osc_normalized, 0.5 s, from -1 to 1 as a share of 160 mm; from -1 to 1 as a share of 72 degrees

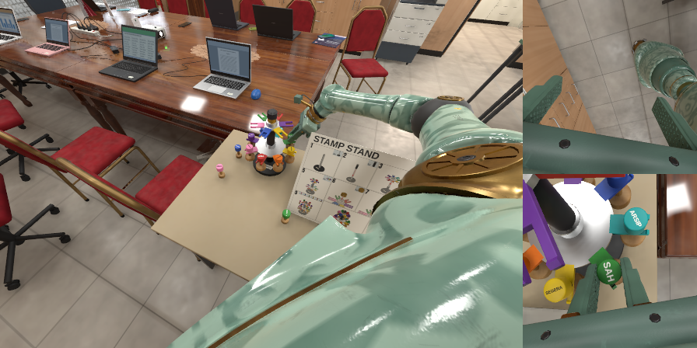R 499 -488 914, 40 35 -85, 66 -75 0, 26. L 170 502 1313, 0 0 -100, 0 -100 0, 110. Base. Head -37 53. Camera 108 -45 1422, 49 -36 -79, -60 -80 0

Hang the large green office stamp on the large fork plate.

[0.002, 0.003, -0.026, -0.004, -0.005, 0.000, 0.27, 0.000, 0.000, 0.000, 0.000, 0.000, 0.000, -1.00, 0.000, 0.000, 0.000, 0.000, 0.000]
